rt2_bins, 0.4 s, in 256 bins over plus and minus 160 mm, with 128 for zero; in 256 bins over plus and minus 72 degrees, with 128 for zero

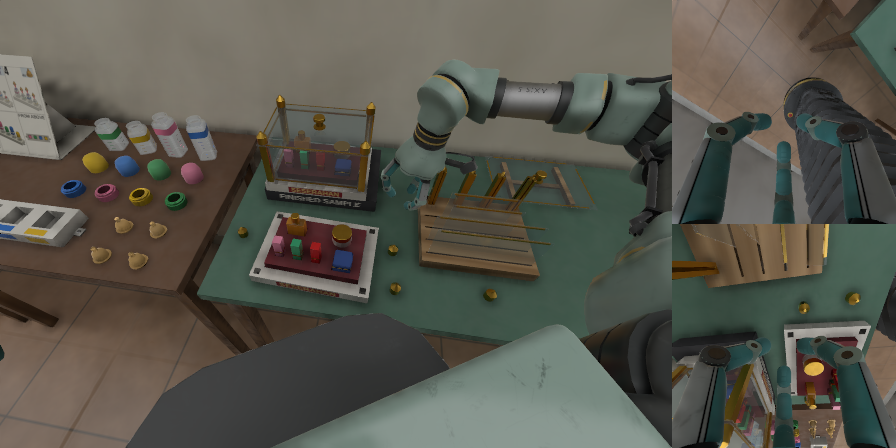R 461 -322 170, 9 7 -99, -41 91 3, 35, tips 0 -26 146, 22 13 146, -22 13 147. L 299 344 272, 0 0 -100, 67 -74 0, 34, tips 0 25 146, 21 -13 147, -22 -13 147. Base. Camera 93 -26 635, 58 -21 -79, -34 -94 0

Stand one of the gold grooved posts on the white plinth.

0 158 56 143 124 134 119 192 128 128 128 128 128 128 128 128 128 128 128 128 128 128 128 194 128 128 128 128 128 128 128 128 128 128 128 128
